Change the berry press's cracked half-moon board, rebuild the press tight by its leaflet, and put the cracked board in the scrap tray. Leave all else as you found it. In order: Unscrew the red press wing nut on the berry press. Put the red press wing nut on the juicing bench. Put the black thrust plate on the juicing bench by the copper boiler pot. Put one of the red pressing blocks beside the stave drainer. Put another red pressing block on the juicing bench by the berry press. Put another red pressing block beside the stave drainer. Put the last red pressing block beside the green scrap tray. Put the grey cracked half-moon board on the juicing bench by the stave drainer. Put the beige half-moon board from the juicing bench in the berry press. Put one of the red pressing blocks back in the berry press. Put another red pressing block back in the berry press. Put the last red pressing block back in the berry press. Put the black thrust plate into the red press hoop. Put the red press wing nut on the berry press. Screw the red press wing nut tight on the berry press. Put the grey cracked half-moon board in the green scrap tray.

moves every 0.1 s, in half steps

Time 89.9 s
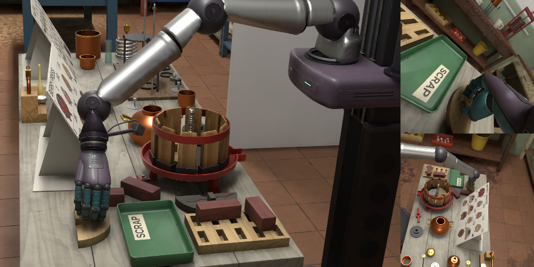C523 R457689575492600498522500403018t515531624i521564625m504563625r488564621l472565610e514589643

Rt500503500i500496500m500495500r500496500l500494500
Rt500503500i500496500m500495500r500496500l500494500
Rt500504500i500496500m500499500r500496500l500494500
Rt500499500i500496500r500496500l500494500
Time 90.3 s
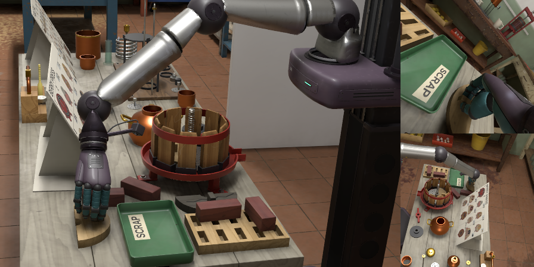C523 R458689575492600498522500403012t515533625i521560625m504560626r488559621l472557610e514589643

Rt500502499i500499500m500498499r500495500l500498500
R501498502t501509497i500497498m500495498
Rt501516495i500494497m500494498
Rt502517494i500492497
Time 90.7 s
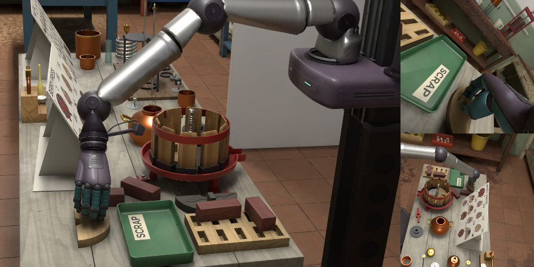C523 R457689575492600498522500403010t515534624i521559625m503559626r488554621l472555610e514589643

Rt501516495m501494498
R508472509
R514440517
R528408533499500502500
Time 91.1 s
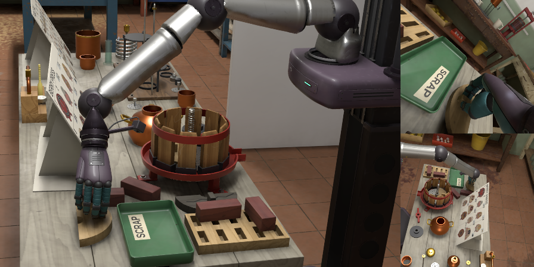C523 R458686576492600498522500403009t516535624i521559625m504560626r488554621l472555610e514585644

R542394550
R553394563
R559398571500498500500
R564404575
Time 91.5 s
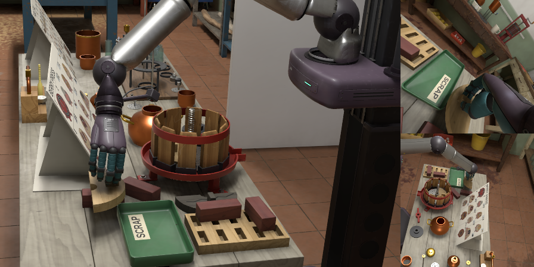C523 R466669585491600498523500403009t516535624i521560625m504560626r488554621l472555610e516563654

R569410578500498500500
R570416583
R573420586t501514495m500493496
R574426588
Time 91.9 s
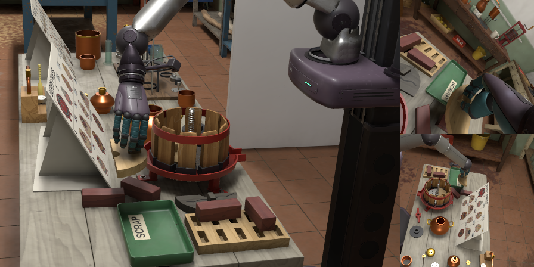C523 R477654598490599498523500403009t516535624i521559625m504560626r488554621l472555610e524544667

R578432589e568414561
R580438592500500500500e573422558
R581444594e578428556
R584454597e580436556
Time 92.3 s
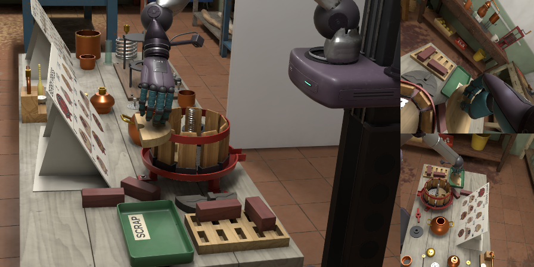C523 R490644614489599498523500403009t516535624i521559625m504559625r488554621l472555610e537530678

R586460600e581442552
R588470600500498500500e582448549
R587476602e581454542
R586486600e577462537
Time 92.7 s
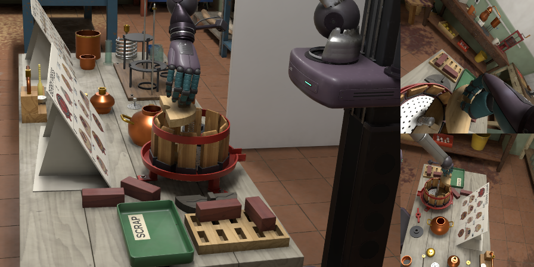C523 R505638631489599497524500403009t516535624i521559625m504559625r488554621l472555610e551520687

R584494597e572468531
R575500586e560476524
R564504575e549484518
R544504550e530490511
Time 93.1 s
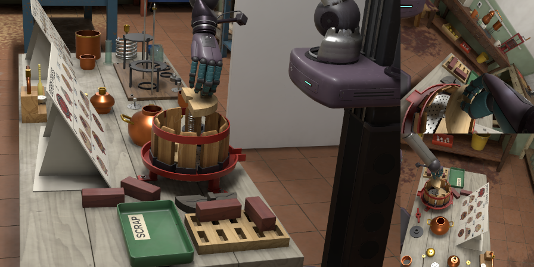C523 R517638646489599497524500403009t516535624i521559625m504559625r488554621l472555610e562516691

R523502528500500500500e515496504
hold
hold
hold
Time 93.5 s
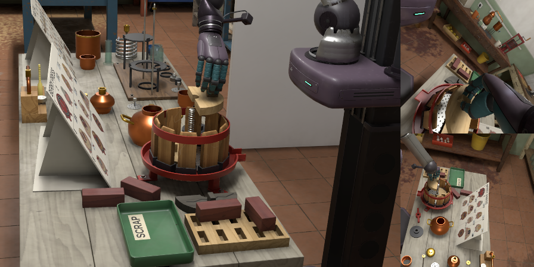C523 R520638649489599497524500403009t516535624i521559625m504559625r488554621l472555610e564515692

R502522501500496500500
R502548501498492499500
R499568502498492499500
R499574502
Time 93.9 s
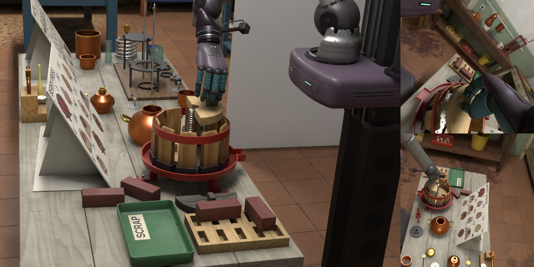C523 R520646649490599496527499404009t516535624i521559625m504559625r488554621l472555610e558519696

R501576502
R504578501
R502578499
R502578499
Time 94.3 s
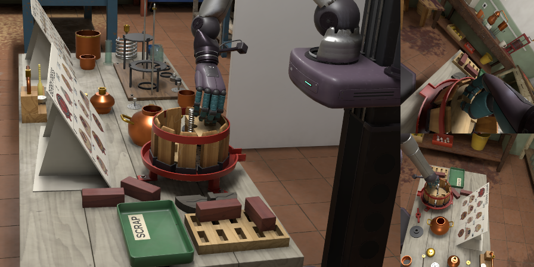C523 R520660649490599496528499404009t516535624i521559625m504559625r488554621l472555610e547529702

R502576501
R502574501e449566525
R504566501e457560521
R502554501e466552515
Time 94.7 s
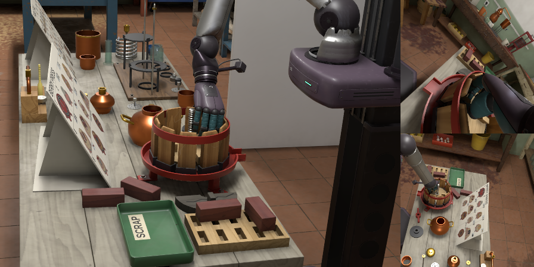C523 R520672649490599496528499404009t516535624i521559625m504559625r488554621l472555610e538540706

R502534501e480534511
Re490516505
hold
hold
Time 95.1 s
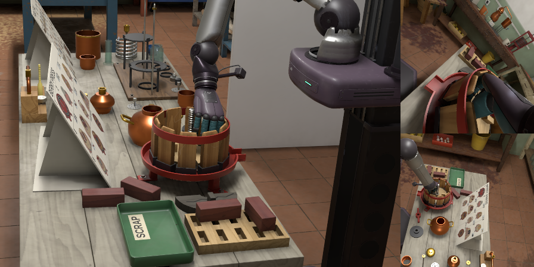C523 R520675649489599496528499404009t516535624i521559625m504559625r488554621l472555610e535544708

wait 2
Rt500507498i499495499m500497499
R502498501t499500500i500499500m500499500
Rt500498500i500502500m500502500r500502500l500502500
Rt500496500i500504500m500504500r500505500l500505500
Rt500493500i500508500m500508500r500509500l500510500
R502494501i500506500m500506500r500510500
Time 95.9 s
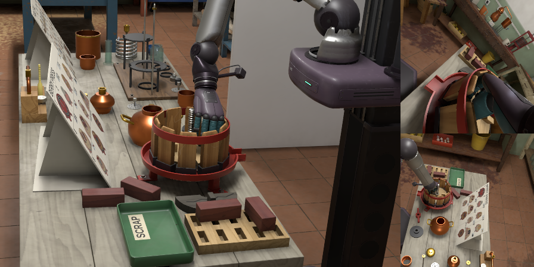C523 R520675649489599496528499404019t515530624i521564625m504564626r488559621l473561610e535544708

R502468501i500503500r500508500l500508500
R502438501r500505500l500506500
R502412501
R502400501
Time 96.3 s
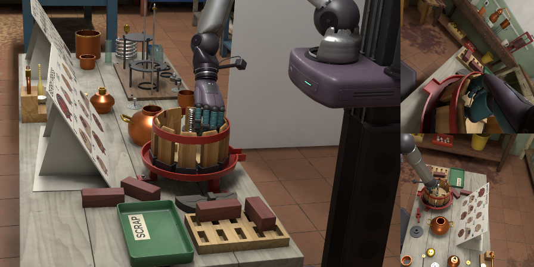C523 R520667649489599496528499404026t515527624i521567625m504567626r487568621l473570610e540537705

R502402499e569418457
R502414501e564432460
R502444499e541458472
Re520482487
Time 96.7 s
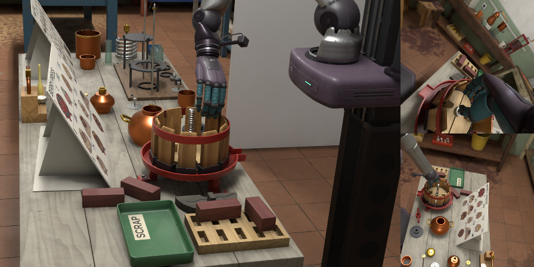C523 R520652649489599496528499404026t515527624i521567625m504567626r487568621l473570610e551524699

hold
hold
hold
R502498501t501483500i500491500m500512500r500514500l501511500
Rt501471501i500482494m501516502r501519502l502516499
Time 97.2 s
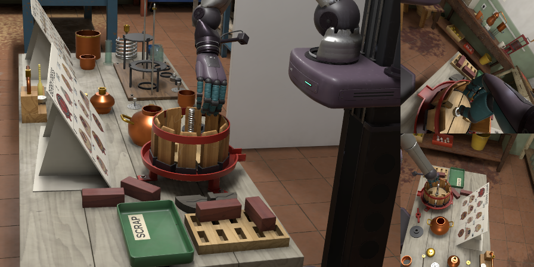C523 R520652649490599496528499404030t516523624i521565626m504570626r487571622l473573610e552524699

Ri500482494m501519503r501519501l502517497
Rt500482499i499483492m500519501r500519499l499516496
Rt500492499i498486491m500520499r499519498l497516495
Rm500520498r499516497l497512495
